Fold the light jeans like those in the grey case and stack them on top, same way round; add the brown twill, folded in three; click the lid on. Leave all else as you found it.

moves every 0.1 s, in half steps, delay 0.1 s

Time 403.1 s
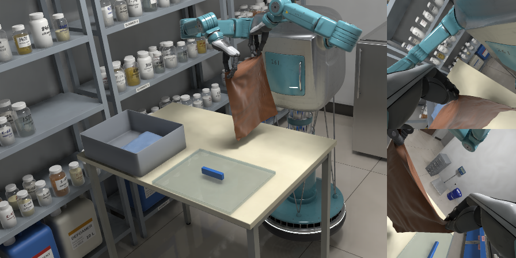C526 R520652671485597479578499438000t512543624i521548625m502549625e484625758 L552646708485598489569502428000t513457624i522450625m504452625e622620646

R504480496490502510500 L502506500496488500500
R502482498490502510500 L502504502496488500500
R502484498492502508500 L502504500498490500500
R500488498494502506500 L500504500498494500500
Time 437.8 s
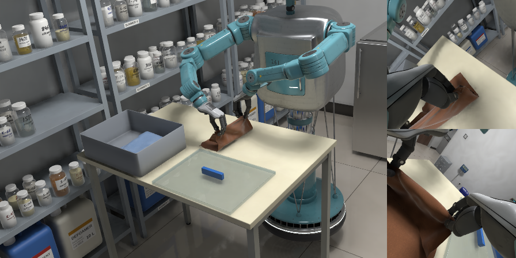C526 R504721682507599490576488436000t518545621i526556625m505552623e481664770 L533721715506599491576490436000t515458622i516443625m504445624e597646655

R498498502498494496500 L500498502
R498494502496490494500 L498496502498500498500
R496494504494486492500 L496496504
R494494504492484492500 L494496504498500498500
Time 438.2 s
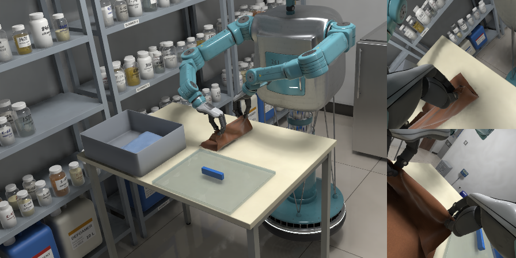C526 R503720682512598487580483442000t518545621i526556625m505552623e482666769 L533720716506599490576489436000t515458622i516443625m504445624e596646656

R492496504492480490500 L494496504498500496500
R492496504492478488500 L494496506498500496500
R490498506492478486500 L494498506498500498500
R490498506492480486500 L494498506496500498500
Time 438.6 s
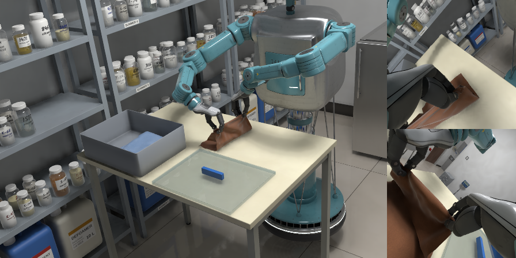C526 R502719683523596484586472456000t518545621i526556625m505552623e484668766 L532719717509599489576486437000t515458622i516443625m504445624e594645658

R490498506494480486500 L494498506
R490500504494482486500 L494500506498500498500
R492500502496484488500 L496500504498500498500
R494500504498488492500 L496500504
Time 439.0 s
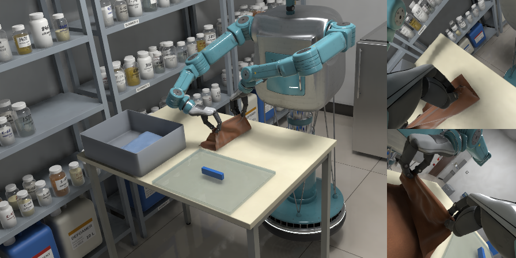C526 R500719684535592484587462469000t518545621i526556625m505552623e488669759 L531719718510599486576483437000t515458622i516443625m504445624e592645660

R496500502498492496500 L496500502500500498500
R498500502498496498500
R500500500500498498500 L500500500
hold
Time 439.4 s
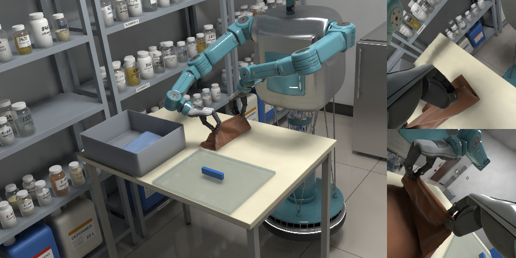C526 R500718685538591484587459473000t518545621i526556625m505552623e489669756 L530719718511598486575483437000t515458622i516443625m504445624e591645660

hold
hold
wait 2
R500500500500502502500 L502500498
R504500498 L504500496
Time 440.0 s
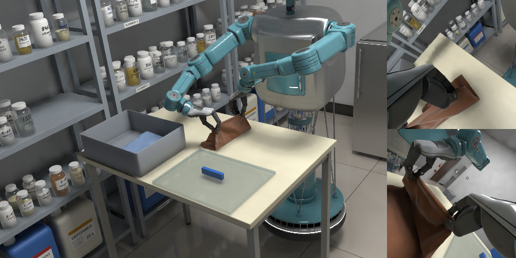C526 R500718685538591484587459473000t518545621i526556625m505552623e489669756 L530719718511598486576483437000t515458622i516443625m504445624e591645660

R508500494502504504500 L508500494502500502500
R512500490504508506500 L512500492504500504500
R516502486506510510500e488492514 L516502488504500504500
R518504484506512512500 L518504484506500504500e524500480
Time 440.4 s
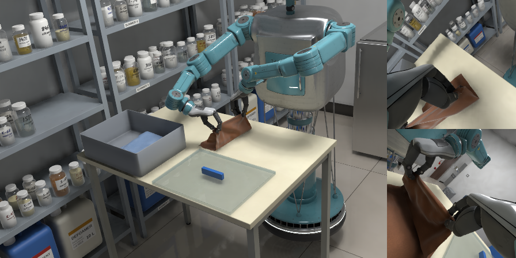C526 R501719683533593485587463468000t518545621i526556625m505552623e487669759 L532719717509599488576485437000t515458622i516443625m504445624e595645657

R522502482506514512500 L520504482506500504500
R524502480508514512500 L522504480508500506500
R524504480508514512500 L524508480508500506500
R524508480508514512500 L524510478508500506500
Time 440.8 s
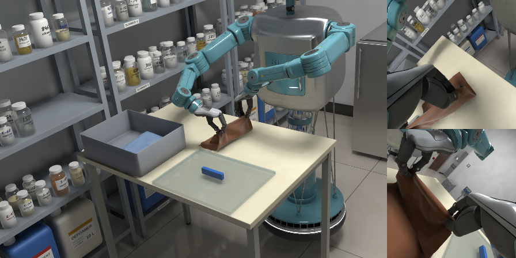C526 R506719679523596487587473458000t518545621i526556625m505552623e486667760 L537720713505600493576491436000t515458622i516443625m504445624e602646652

R524512480508512512500 L522510480508500508500
R524512480506512510500 L522512482508500508500
R522512482506510508500 L522514482508500506500
R520514482508510508500 L520514482508500506500
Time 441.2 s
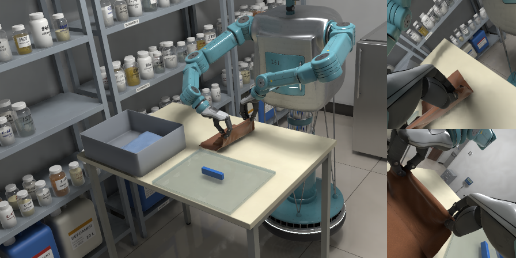C526 R511722675514599490584483449000t518545621i526556625m505552623e487666758 L541722709500600499577499436000t515458622i516443625m504445624e611650648

R518516482508510510500 L518516482508500508500
R520518482508510510500 L520518482508500508500
R520520484508510510500 L520520482508500508500
R518520484508510512500 L518522484508500508500
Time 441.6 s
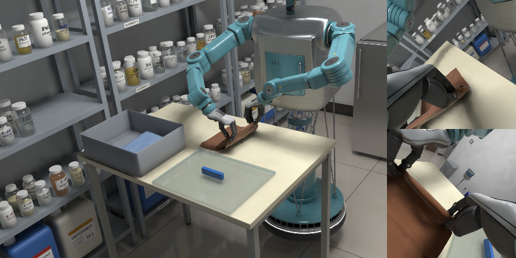C526 R514726672507600496581492442000t518545621i526556625m505552623e489666754 L545726706494600504576507436000t515458622i516443625m504445624e619653645

R516520486508508512500 L516522486506500508500
R516522486508508512500e514490474 L516522486506500506500
R514524488508506510500e514490474 L514522488506500506500
R510522490508504510500e514494476 L510520490506500508500
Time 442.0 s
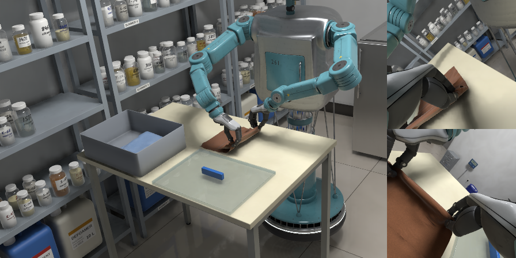C526 R517730670499600501578501438000t518545621i526556625m505552623e491665750 L548730703489599509576514436000t515458622i516443625m504445624e624656644

R508518494506504508500 L508520492506500506500
R506514496504502506500 L504514494504500504500
R504510498504500504500 L502508498502500502500
R502508498 L502506500
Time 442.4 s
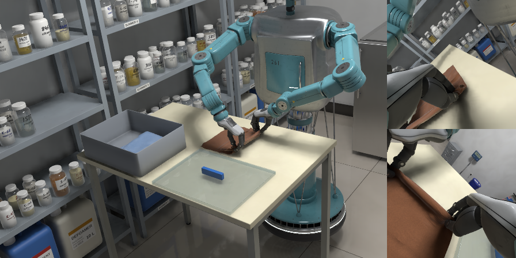C526 R519733668493600505576509436000t518545621i526556625m505552623e494664747 L550734702485598513575520437000t515458622i516443625m504445624e626658644

hold
hold
L500500500500500502500
hold
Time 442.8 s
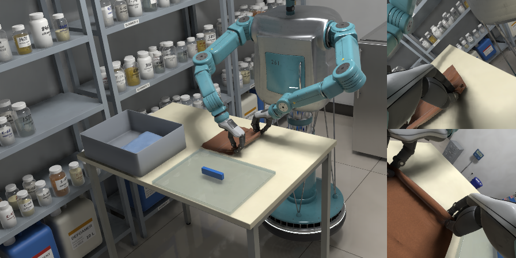C526 R519735668492599507576510436000t518545621i526556625m505552623e495664746 L550735702485598513575520437000t515458622i516443625m504445624e627658644

hold
hold
Rt501517492i494484493m500496498 L500500500500500498500t503481492i503517493m501507497
R502500500t499507498i494491497m499500500 L500500500498500496500t502492497i503511496m500502499
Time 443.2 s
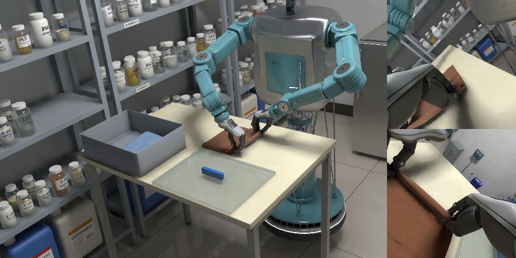C526 R519734668492600506576510436000t518545621i526556625m505552623e495664746 L550735702484598513575521437000t515458622i516443625m504445624e627658644

R502500498t498490503i496503500m499509502 L500500500496500494500t500508502i503498500m500493501
R502500498498500498500t499489503i498503500m500507502 L502498500494500494500t499509503i503497501m500495501
R504500496496500494500t499481503i499508500m500513502 L504498498492500492500t499516503i503490501m500489501
R504500496494502494500t499492501i499504500m500503500 L506500498490500490500t500508501i502495500m500497500
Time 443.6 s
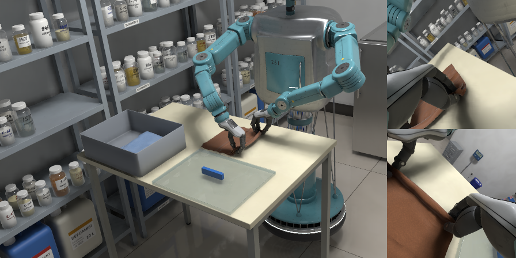C526 R520734667494600505577508436010t515535624i521560625m504561625e495665746 L551734701489599509576514436013t515466624i521439626m504438625e626658644

R506500494494502494500t500492500i500506500m500506500 L506500494490500490500t500508500i501493500m500494500
R508500492494500492500t500495500i500506500m500505500 L508500492490500488500i500496500m500496500
R514500488494500492500m500505500 L512500490492500488500
R516500486494500492500i500503500 L514500488492500490500
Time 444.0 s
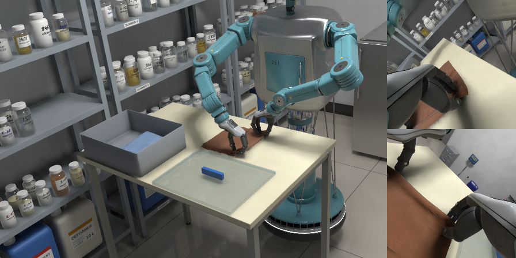C526 R522734666500600501576501435026t515526624i521568625m504568625e495667746 L553735700497600502577504436026t515474624i521433626m504432625e624656644

R518500484492500494500 L516500484490500490500
R520500484492500494500 L518500484490500490500e496478498
R520500484496500494500 L520500484494500492500
R520498484496500496500 L520498482496500494500
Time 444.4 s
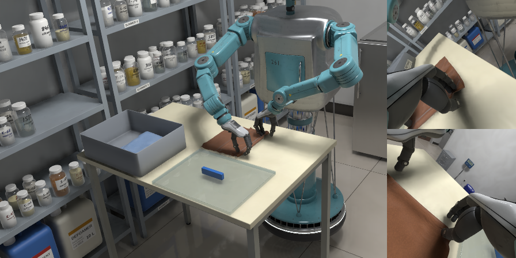C526 R526734663504600497576495436028t515525624i521568625m504568625e497669746 L556734696503600497576495436027t515474624i521432626m504432626e624653644

R520496482498500498500 L520498482
R518494484 L518494486
R514486486 L516486488
R512480490502500502500 L512478492502500502500
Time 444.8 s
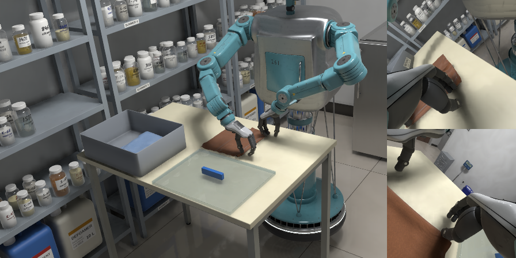C526 R530734659505600496576493436028t515525624i521568625m504568625e500669743 L560733693505600496576493436027t515474624i521432626m504432626e627650643

R504472496504500504500 L504472496504500504500
R496468504504500504500i500501500 L496468504504500504500t500501500i500499500
R484464512502500504500 L486466514502500504500
R474466520502500504500t500499500m500501500e472470516 L478468524502500504500m500499500
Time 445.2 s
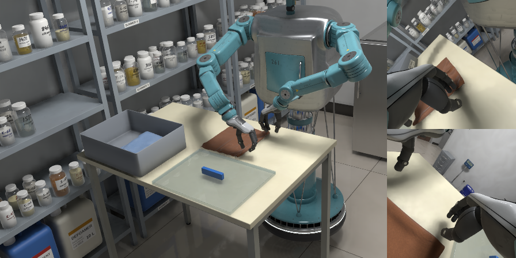C526 R530727659503600498576496436028t515525624i521569625m504568625e499666742 L561727693503600498577497436028t515474624i521432626m504432626e631647642

R464470528504500504500e468472524 L466470532504500504500t500501500
R456476536t500499500i500501500m500501500e466480532 L458474538t500501500i500499500
R448482542502500502500t500499500m500501500e464488540 L450480544502500502500
R442484546t500499500i500501500m500501500e464490546 L446486548t500502500i500499500m500499500
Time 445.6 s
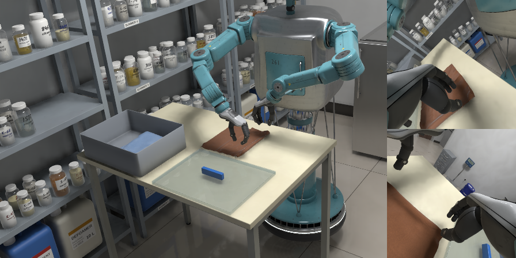C526 R520721666500600499576500435030t515524624i521570625m504569625e490660749 L552721701500600500577500436030t515475624i521431626m504431626e621646644

R440490548e466494548 L444490550
R442494548e470496548 L444494550
R444498546e474498544 L446498548
R446500544e478496540 L448498546
